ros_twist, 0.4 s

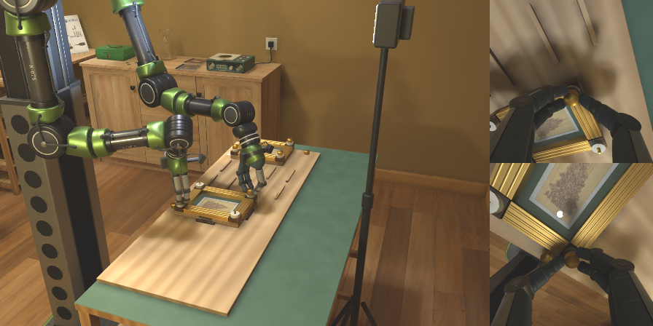R 373 -98 889, 4 -5 -100, 60 -80 6, 16, tips 0 -18 146, 12 15 146, -12 15 147. L 563 7 888, -6 4 -100, 80 -59 -7, 15, tips 0 19 144, 12 -13 146, -12 -14 146. Camera 888 -1212 1572, -25 87 -43, 96 27 -1

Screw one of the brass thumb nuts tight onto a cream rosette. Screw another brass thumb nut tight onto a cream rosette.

right_twist: {linear: {x: 0.001, y: 0.001, z: -0.001}, angular: {x: -0.01, y: 0.00, z: -1.81}}
right_gripper: {position: 0.000}
right_thumb: {thumb_x: 0.000, thumb_y: 0.017, thumb_z: -0.007}
right_index: {index_x: 0.000, index_y: -0.012, index_z: -0.005}
right_middle: {middle_x: 0.000, middle_y: -0.015, middle_z: -0.004}
left_twist: {linear: {x: -0.003, y: 0.001, z: -0.001}, angular: {x: 0.00, y: 0.01, z: -1.88}}
left_gripper: {position: 0.000}
left_thumb: {thumb_x: 0.000, thumb_y: -0.001, thumb_z: 0.002}
left_index: {index_x: 0.000, index_y: 0.003, index_z: -0.001}
left_middle: {middle_x: 0.000, middle_y: 0.004, middle_z: -0.001}
